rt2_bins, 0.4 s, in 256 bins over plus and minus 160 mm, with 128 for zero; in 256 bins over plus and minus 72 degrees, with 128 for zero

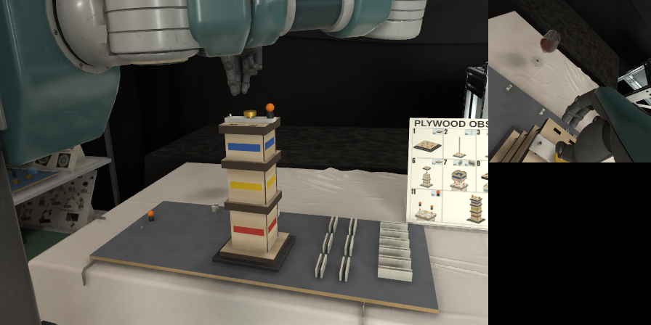R 500 -96 402, -4 -4 -100, 100 2 -5, 28, tips 15 25 124, 23 68 125, 7 68 125, -10 40 66, -21 39 60. Base. Camera -336 -407 498, 90 33 -29, 33 -94 -5

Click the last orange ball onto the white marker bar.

0 144 194 106 129 127 131 182 128 128 128 128 128 128 128 128 128 128 128 128 128 128 128 128 128 128
